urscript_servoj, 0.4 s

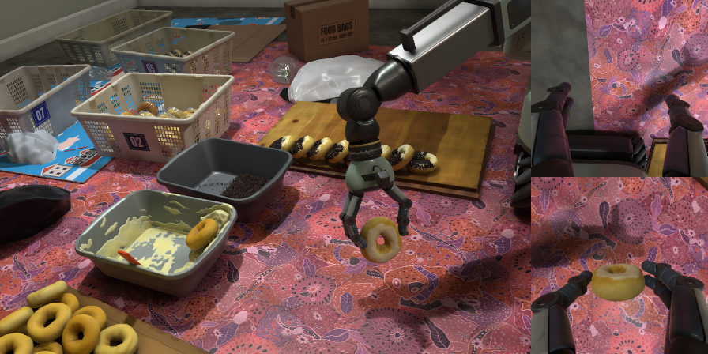R joints 37 71 161 25 -68 2, 559 -435 116, 29 26 -92, 67 -74 0, 69, tips 0 -47 145, 12 38 147, -12 40 147. L joints -26 86 195 0 -86 116, 602 -94 240, 0 0 -100, 0 -100 0, 126, tips 0 75 145, 12 -74 147, -12 -74 147. Torso joints 17. Camera 1264 -222 717, -72 -45 -53, -47 88 -12
servoj([0.6476, 1.2360, 0.161, 0.4340, -1.1923, 0.0371]) # right
rq_move(115) # right
set_thumb([0.000, -0.047, 0.145]) # right
set_index([0.012, 0.038, 0.147]) # right
set_middle([-0.012, 0.040, 0.147]) # right
servoj([-0.4504, 1.4985, 0.195, -0.0043, -1.5006, 2.0206]) # left
rq_move(0) # left
set_thumb([0.000, 0.075, 0.145]) # left
set_index([0.012, -0.074, 0.147]) # left
set_middle([-0.012, -0.074, 0.147]) # left
set_torso([0.017])

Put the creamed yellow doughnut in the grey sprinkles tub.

servoj([0.8023, 1.2925, 0.155, 0.4728, -1.1770, 0.1834]) # right
rq_move(122) # right
set_thumb([0.000, -0.046, 0.145]) # right
set_index([0.012, 0.037, 0.147]) # right
set_middle([-0.012, 0.037, 0.147]) # right
